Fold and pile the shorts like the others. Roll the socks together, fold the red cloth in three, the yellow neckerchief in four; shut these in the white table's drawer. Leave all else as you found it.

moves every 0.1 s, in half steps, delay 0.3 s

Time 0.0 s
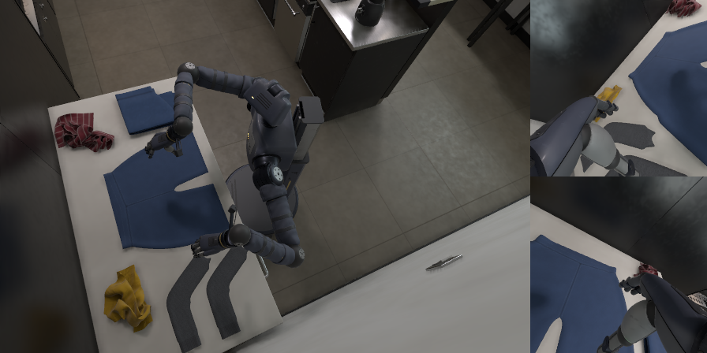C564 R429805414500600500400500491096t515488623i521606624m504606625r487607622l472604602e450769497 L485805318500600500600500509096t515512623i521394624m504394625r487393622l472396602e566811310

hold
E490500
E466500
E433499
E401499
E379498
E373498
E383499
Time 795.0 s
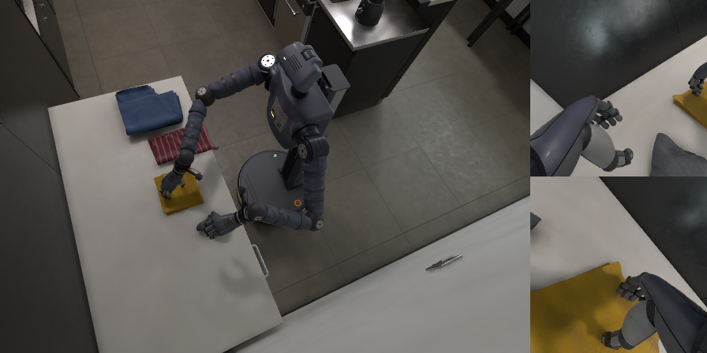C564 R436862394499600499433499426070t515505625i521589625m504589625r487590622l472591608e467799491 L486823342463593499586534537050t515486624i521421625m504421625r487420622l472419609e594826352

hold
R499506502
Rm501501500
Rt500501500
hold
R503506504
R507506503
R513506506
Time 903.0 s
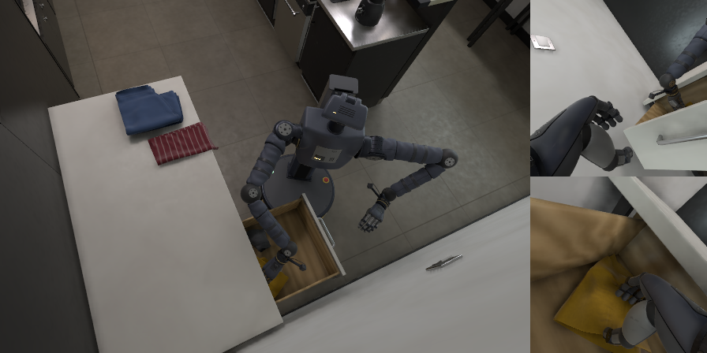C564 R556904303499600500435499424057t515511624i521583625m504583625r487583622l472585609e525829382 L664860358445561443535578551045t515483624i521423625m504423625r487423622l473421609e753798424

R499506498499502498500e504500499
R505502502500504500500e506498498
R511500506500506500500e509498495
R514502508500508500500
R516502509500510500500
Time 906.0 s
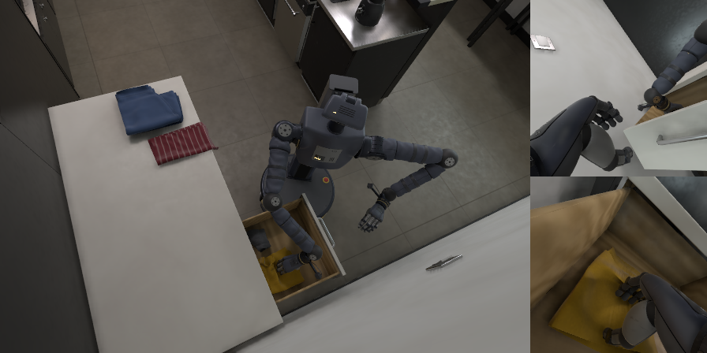C564 R579908311499600500406499467058t515510624i521583625m504583625r487583622l472585609e551835375 L664860359445561443535578551045t515483624i521423625m504423625r487423622l473421609e753798424

R500500500
R500494500
R500486500
R500474500
R500466500
R499462498
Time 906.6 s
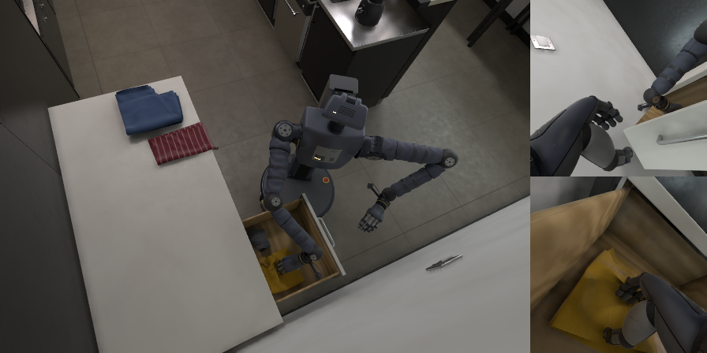C564 R579907311499600500406499467057t515511624i521583625m504583625r487583622l472585609e551835375 L664860358445561443535578551045t515483624i521423625m504423625r487423622l473421609e753798424

R498462501m500499500
R500466500
R500470500500498500500t500501500i500499500r500499500l501499500
R498474501501494502500m500499500
R497474499500492500500
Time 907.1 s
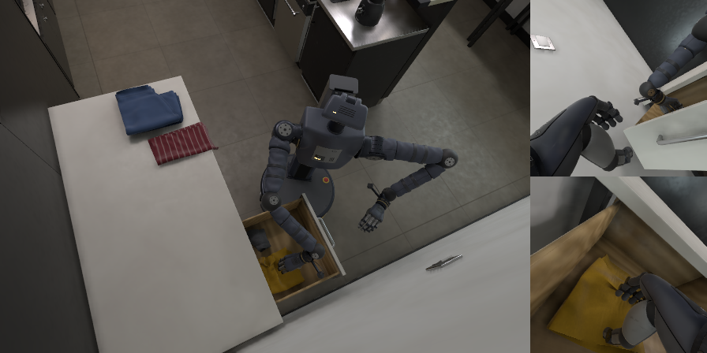C564 R579897311499600500406499467057t515511624i521583625m504583625r487583622l472585609e548830375 L664860358445561443535579551045t515483624i521423625m504423625r487423622l473421609e753798424

R499476498500492500500t500506500i500497500m500498500r500499500l500499500e489476498
R500476500500490500500t500501500i500499500m499500500r500499500e487478499
R498478501500486500500t500506500i500496500m500498500r500499500
R496478501502482499500t499500500i500499500m500499500r500498500l500499500
R498480501502480499500r500499500
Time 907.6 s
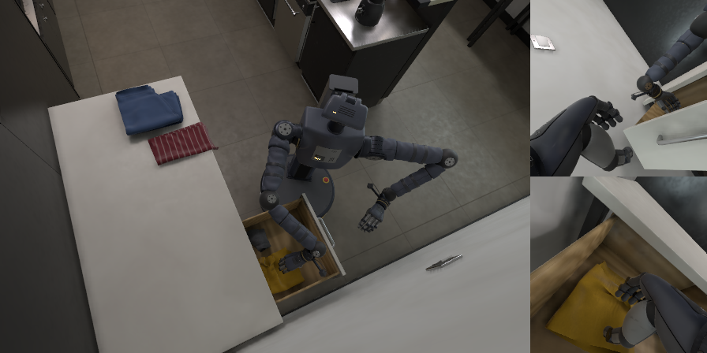C564 R579891310499600500408499461052t515514624i521581625m504581625r487582622l473584609e545826374 L664860358445561443535578551045t515483624i521423625m504423625r487423622l473421609e753798424

R497480499500480500500t500498500m500499500r500499500l500499500
R497482499500476500500t500499500r500499500
R496484500500474500500t500501500l500499500
R496486500500472500500t500501500i500499500m500499500r500499500
R496486500500470500500r500499500l500499500
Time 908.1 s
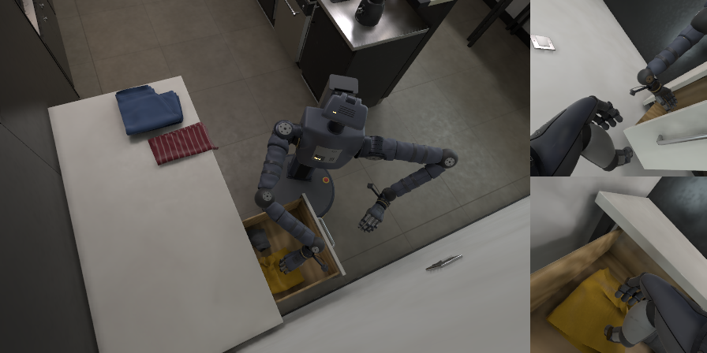C564 R578885310499600500416499446050t515515624i521579625m504580625r487580622l473582609e540822375 L664860358445561443535579551045t515483624i521423625m504423625r487423622l473421609e753798424

R498488501501468497500t500505500i500497500m500498500
R496490500501468497500t500501500i500499500m500499500r500498500l500499500e468482510
R496492500500466500500t500505500i500497500m500498500r500499500
R496492500500464500500t500499500i499500500m500499500r500499500l500499500
R496496500500466500500i499500500
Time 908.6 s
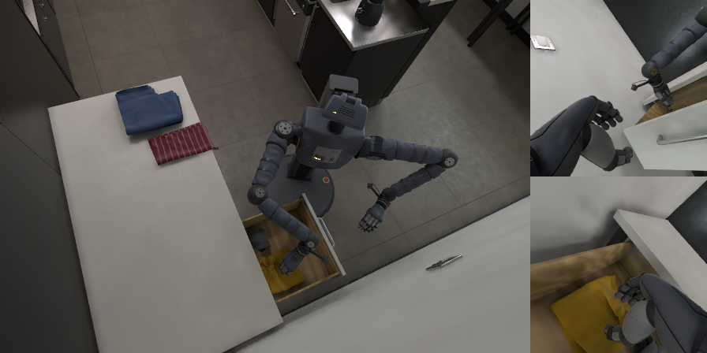C564 R577882310500600500434500425046t515517624i521577625m504578625r487579622l473581609e532819377 L664860358445561443535579551045t515483624i521423625m504423625r487423622l473421609e753798424

R496496500499472498500i500501500
R497498499501480497500
R498498501500486500500
R498500501500492500500
hold
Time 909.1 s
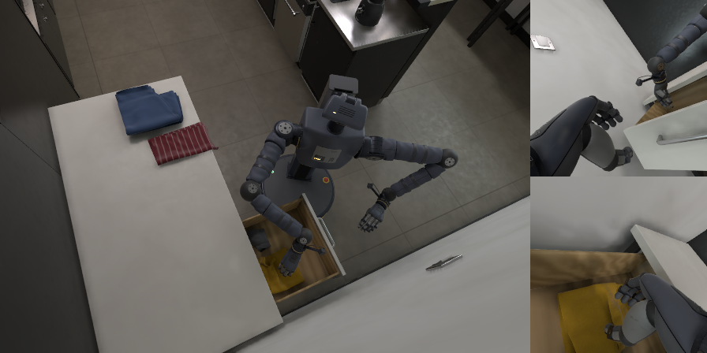C564 R576880310500600500460500408045t515517624i521577625m504577625r488578622l473580609e523817381 L664860359445561443535578551045t515483624i521423625m504423625r487423622l473421609e752798424

hold
R495502504500506500500i500499500r500499500l500499500
R488504509500514500500t500501500r500498500l500498500
R480506514500522500500t500505500i500497500m500499500
R475508518498528501500t500502500i500498500m500498500r500498500l500498500
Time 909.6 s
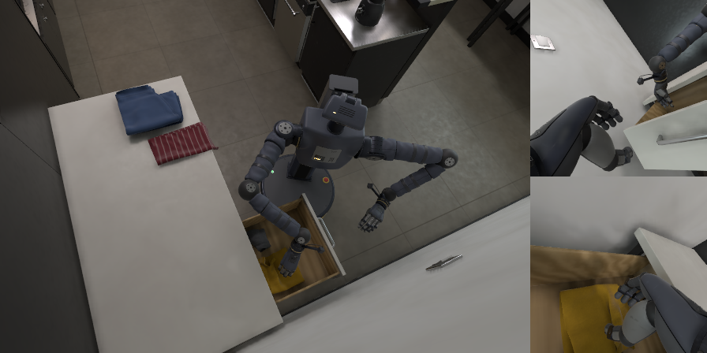C564 R576880310500600500462500408045t515517624i521577625m504577625r488578622l473580609e521817382 L664860358445561443535578551045t515483624i521423625m504423625r487423622l473421609e752798424

R467514521499534503500t500507499i500496500m500498500
R464518524499538503500t500500499i500499500m500498500r500498500l500498500e495506504
R466522524500536500500t500499500e495506504
R470524522500532500500t500498501m499500500r500498500l500498500
R473528519501528502500t500504500i500497500m500499500
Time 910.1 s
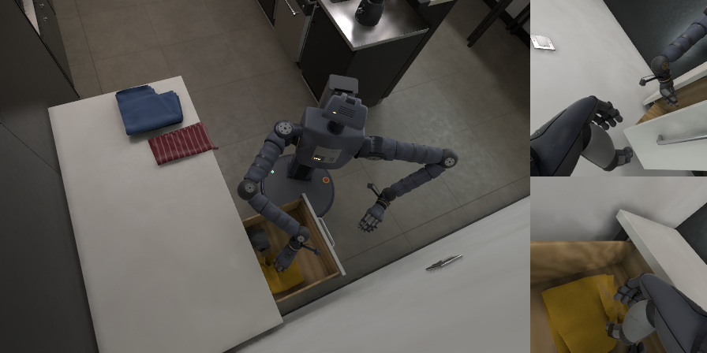C564 R569883315499600500441499419037t515522624i521573625m504575625r488575622l473577609e520818382 L664860359445561443535579551045t515483624i521423625m504423625r487423622l473421609e752798424

R478530515501524502500t500501500i500499500m500498500
R484532513500518500500t500506499i500497500
R487534511500514500500t500499500i500501500
R487538509500510500500
R490542508500508500500i500501500
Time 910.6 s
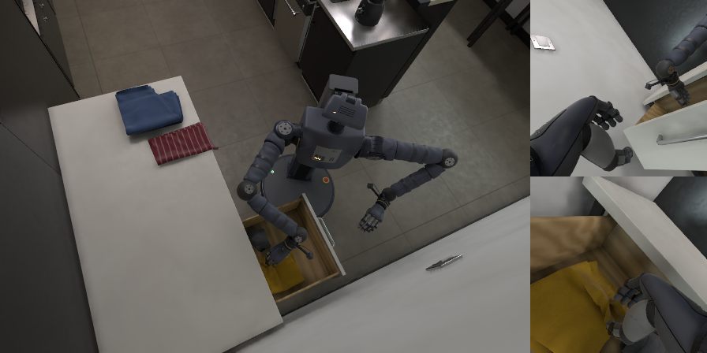C564 R562890320499600500422499437035t515522624i521572625m504573625r488573622l473575609e520822383 L664860358445561443535578551045t515483624i521423625m504423625r487423622l473421609e753798424

R492540507500508500500
R496536506e506516500
R496528501e506508498
R498520501
R501510502
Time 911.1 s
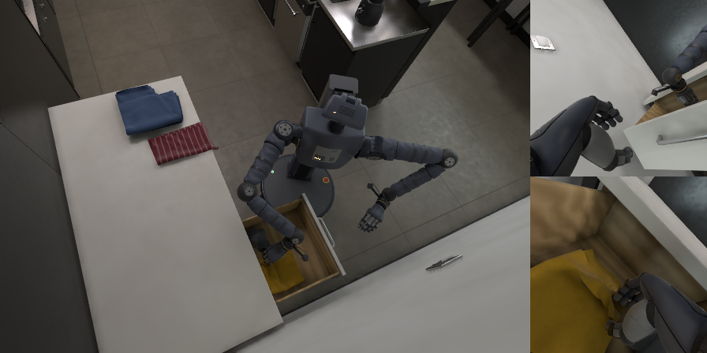C564 R560900322499600500417499445036t515522624i521572625m504572625r488573622l473575609e520828384 L664860358445561443535578551045t515483624i521423625m504423625r487423622l473421609e753798424

hold
hold
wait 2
Rr500496500l500496500
Rt501510498i500495499m500497499r500494500l500494500
Rt502520496i500490498m500495499
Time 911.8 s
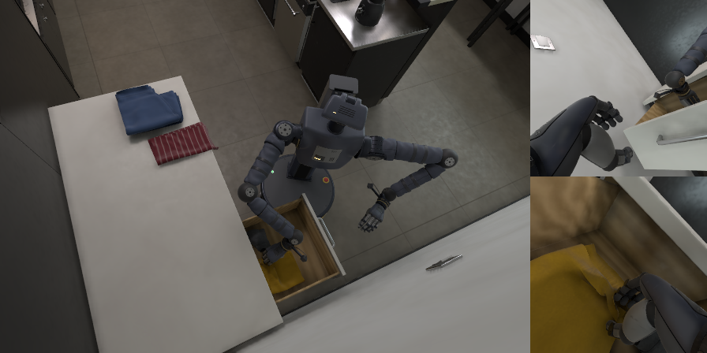C564 R559904322499600500417499445036t515522624i521572625m504572625r488573622l473575609e521830384 L664860358445561443535578551045t515483624i521423625m504423625r487423622l473421609e752798424

Rt502525493i500487497m500493498r500497500l500497500
Rt502523492i499487497m500492498r500497500l500497500
Rt501511496r500495500l500495500
Rt500501501i500497500m500496500r500495500l500495500
Rt500496502i500498500m500499501r500495500l500495500
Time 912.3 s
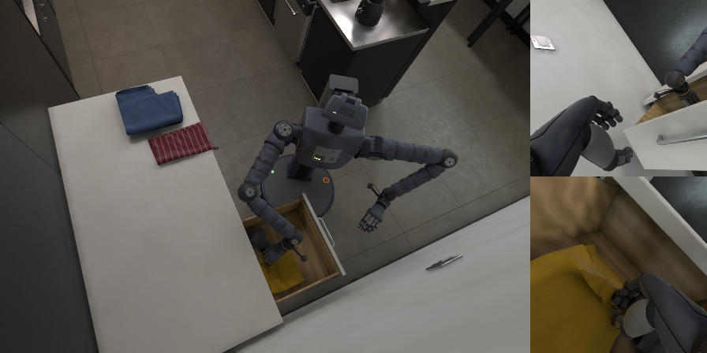C564 R559904322499600500417499444006t517543619i521561623m504566624r488567622l473569609e521830384 L664860358445561443535578551045t515483624i521423625m504423625r487423622l473421609e753798424

Rt499495502i500498500m500499501r500496500l500496500
Rt499494503i500499501r500496500l500496500
Rt500497502
Rt500503499i500497499m500498500
Rt501509497i500495498m500496500r500498500l500499500
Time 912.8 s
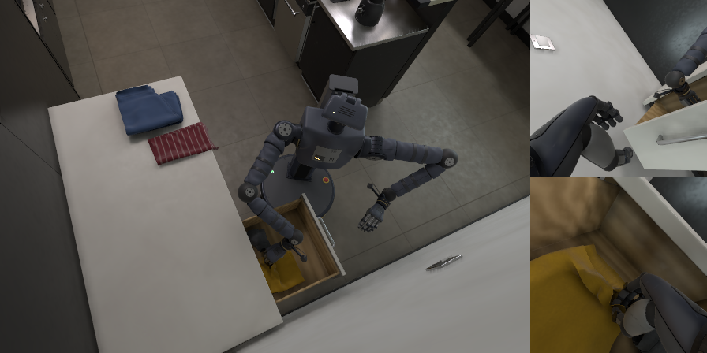C564 R559904322499600500417499445002t516543620i520558623m504561624r488560622l472562609e521830384 L664860358445561443535578551045t515483624i521423625m504423625r487423622l473421609e753798424

Rt501512495i500493497m500495499l500499500
Rt502516493i500491497m500495498
Rt503522488i499485494m501494497r500499500l500498500
Rt504523487i499484493m501494497
Rt504526485i499481492m500493498r500498500l500498500
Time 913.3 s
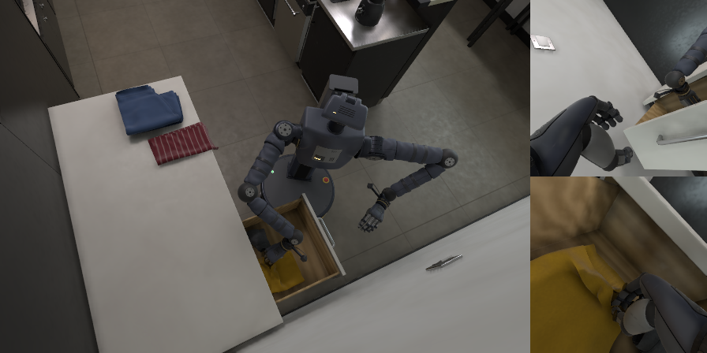C564 R559904322499600500417499445000t516547620i521557623m504557623r488557622l472559609e521830384 L664860358445561443535578551045t515483624i521423625m504423625r487423622l473421609e753798424

Rt505526484m500492498l500498500
Rt505527483i500479491m500492497r500498500l500498500
Rt506528483i501478491m501491497r500498500l500498500
Rm501492496l500498500
Rt505529482i499478490m501492496r500498500l500498500
Rt504531481i497477490m500492497r500497500l500498500
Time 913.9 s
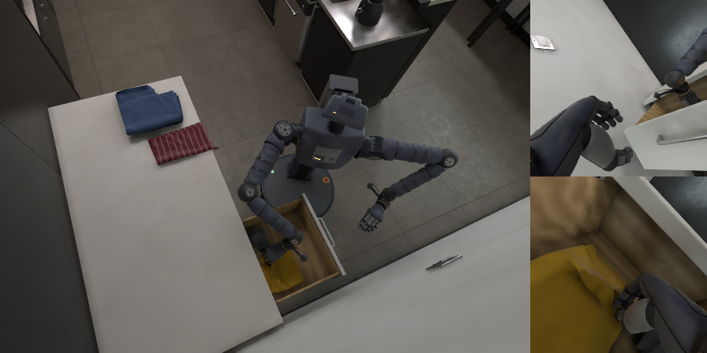C564 R559904322499600500417499445000t515548620i519557624m504554623r488554622l472556609e521830384 L664860358445561443535578551045t515483624i521423625m504423625r487423622l473421609e753798424

hold
Rt504531480i498477489l500498500
Rt504531480i498476488m501492496r500498499l500498500
hold
hold
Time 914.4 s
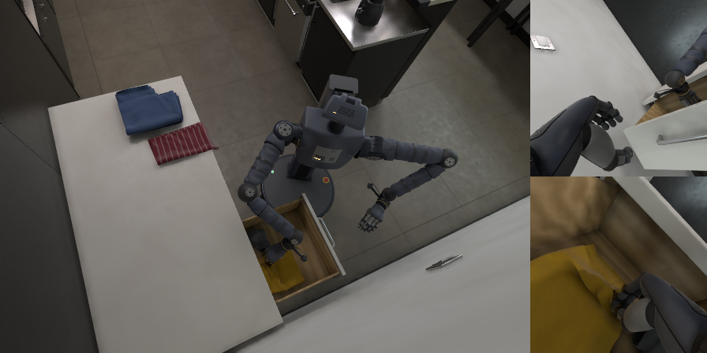C564 R559904322499600500417499445000t517548621i522556625m504551623r488551622l472553609e521830384 L664860358445561443535578551045t515483624i521423625m504423625r487423622l473421609e753798424

hold
R497498499499502503500
R492496497497502503500
R488494496497502503500
R483492496496502506500
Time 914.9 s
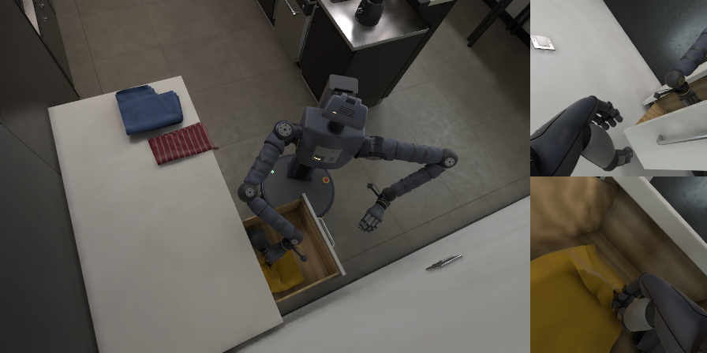C564 R559904322498600499417498445000t516549621i520556625m505551623r488549621l472551609e521830384 L664860358445561443535578551045t515483624i521423625m504423625r487423622l473421609e753798424

R481490495497502508500
R476492494495502508500
R476494494495502508500
R476496494495502508500
R476498494495504508500
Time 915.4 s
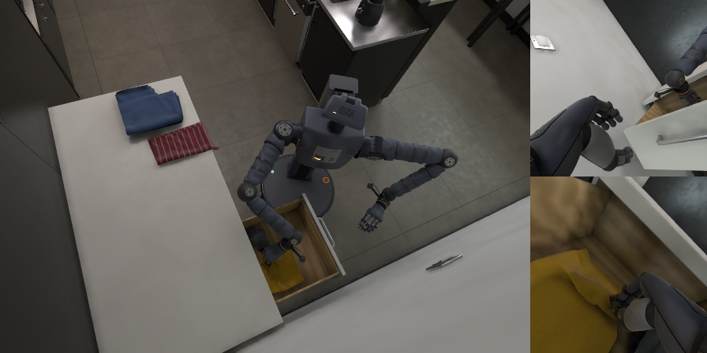C564 R555902321492600496416491447000t516549621i520556625m505551623r488549621l472551609e520829384 L664860358445561443535579551045t515483624i521423625m504423625r487423622l473421609e753798424

R474500495496504506500
R474502495496504506500
R474504495497504508500
R476508494497504508500e502498499
R477510496496504506500
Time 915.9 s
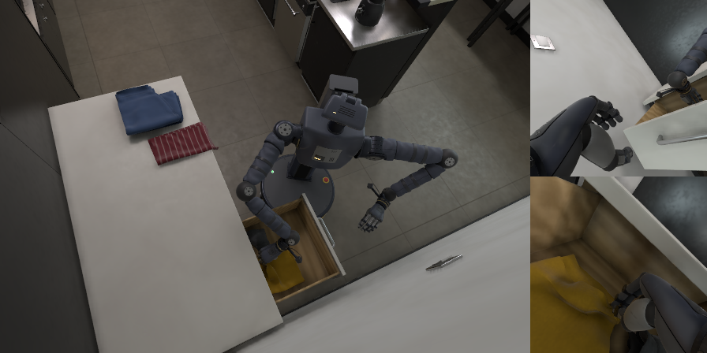C564 R548901319487599492415484449000t516549621i520556625m505551623r488549621l472551609e519829385 L664860358445561443535578551045t515483624i521423625m504423625r487423622l473421609e753798424

R479508495496502506500
R481510496498502505500
R486508497497502503500
R491506499499502503500
hold
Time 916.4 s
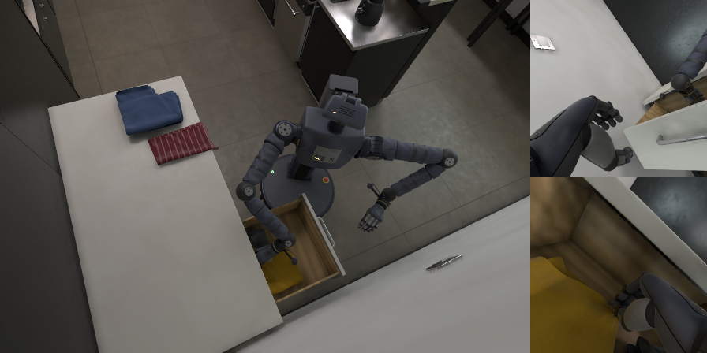C564 R542903318480597489415478452000t516549621i520556625m505551623r488549621l472551609e519829385 L664860358445561443535579551045t515483624i521423625m504423625r487423622l473421609e753798424

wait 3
R500500500
hold
Rt505530481
R497500499t503520489i499482492m499496498r500502500l500502500
Rt500500499i500495498m499504501r500508501l499507500
Rt499487503i501502500m499508502r500509500l500507500
R498500501t500484504i501503500m500509502r500508500l500506500
Rt500485504i501503500m500506501l501505500
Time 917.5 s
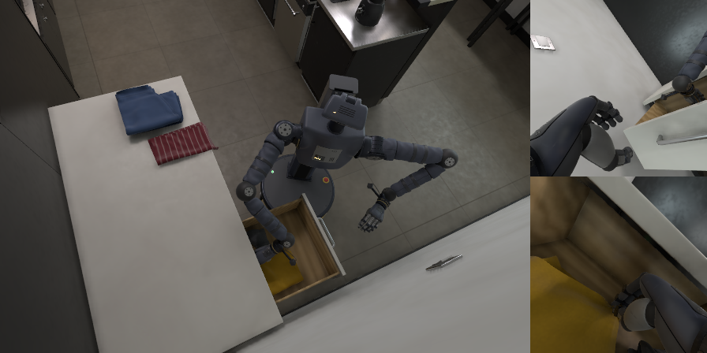C564 R540905317479597489415476454000t515549621i519556625m505551623r488550621l472552609e519830385 L664860358445561443535578551045t515483624i521423625m504423625r487423622l473421609e753798424

Ri501504500m500505500r500505500l500506500
R499498498t500497500m500502500r500503500
Ri500502500
hold
Rt500498500i500503500m500502500r500503500l500503500
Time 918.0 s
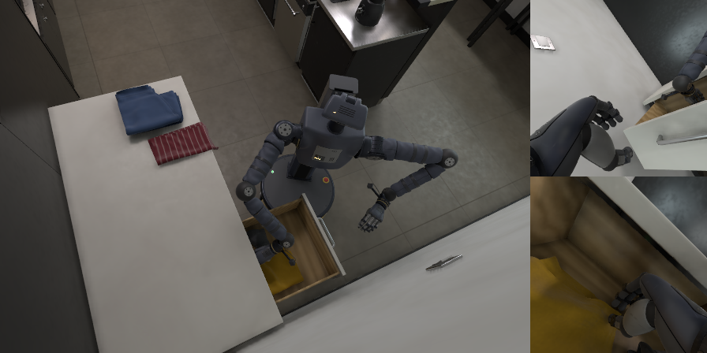C564 R540905317479597489415476454014t515532625i521560625m504561625r488560621l472562609e519830385 L664860358445561443535578551045t515483624i521423625m504423625r487423622l473421609e753798424

hold
Rm500502500
hold
Rt500497500i500502500m500503500r500502500l500502500
R503494501498500501500
R507488502499498503500t500496500i500504500m500504500r500504500l500504500
R517472500497494503500t500497500
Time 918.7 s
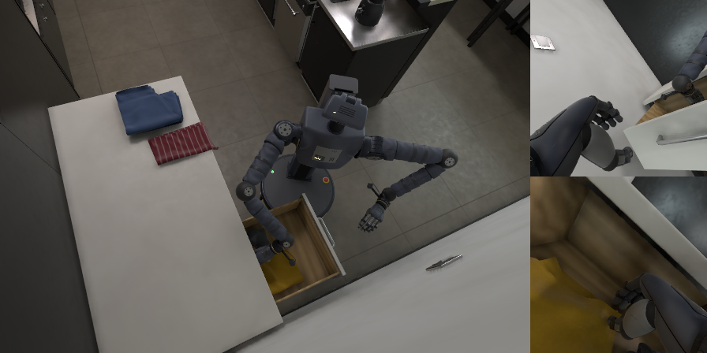C564 R540904317479597489415476454019t515530625i521564625m504564625r488565621l472567609e519830385 L664860358445561443535578551045t515483624i521423625m504423625r487423622l473421609e753798424

R527462498498492505500t500496500i500504500m500504500r500504500l500504500
R532460499499490503500r500503500
R533466498501490502500t500496500i500504500m500504500r500504500l500504500e507476491
R533470496502488499500
R534472493503486497500t500496500i500504500m500504500r500504500l500504500
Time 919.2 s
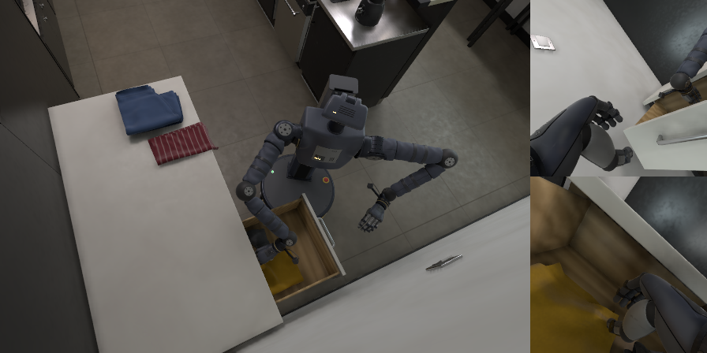C564 R543899317477596487417473451029t515525625i521569625m504569625r487569621l472571609e519828385 L664860358445561443535578551045t515483624i521423625m504423625r487423622l473421609e753798424

R534474493504486494500
R536474493506484493500t500496500i500504500m500504500r500504500l500504500
R538476492507482491500t500496500
R538480492509482490500t500496500i500504500m500503500r500503500l500503500
R533482491509482490500m500502500r500502500
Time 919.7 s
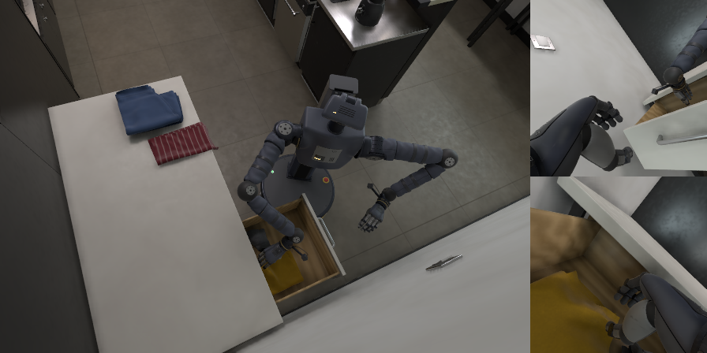C564 R552891316480597486423475441039t515520625i521574625m504574625r487575621l472577609e521823383 L664860358445561443535578551045t515483624i521423625m504423625r487423622l473421609e753798424

R529486491507484491500t500498500m500502500r500502500l500502500
R521490492505490492500e503486497
R516496496504492494500e505490496
R507498497
hold
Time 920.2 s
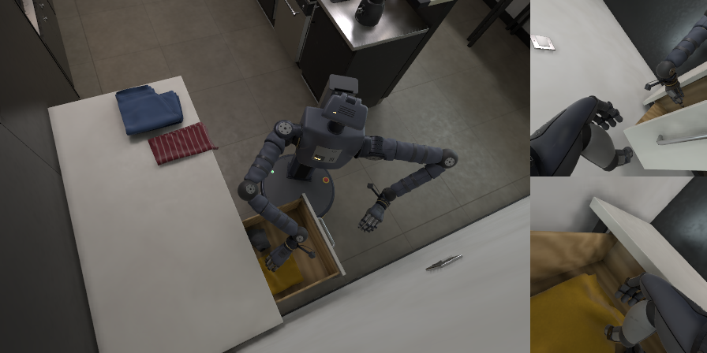C564 R562886313491599491432487427049t515515624i521579625m504579625r487579621l472581610e521819382 L664860358445561443535579551045t515483624i521423625m504423625r487423622l473421609e753798424

R500500500
hold
Rt501499500i500501500m500501500r500501500l500501500
R499500498501504497500
R500500494503508497500t500497500i500503500m500503500r500503500l501503500
R498502490503512497500
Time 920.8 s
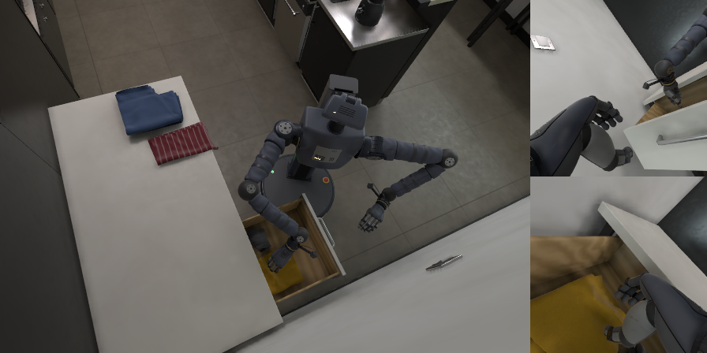C564 R564885313493599492434489426049t514515624i521579625m504579625r487579621l472582610e521819382 L664860358445561443535579551045t515483624i521423625m504423625r487423622l473421609e753798424

R498504490503516497500t500495500i500504500m500504500r500504500l500504500
R498506488503520497500r500503500
R499510485503520497500t500496500i500504500m500504500r500504500l500503500
R499514485503520497500t500497500i500504500m500504500r500504500l500502500
R499516485503518497500t500496500i500504500m500504500r500504500l500503499
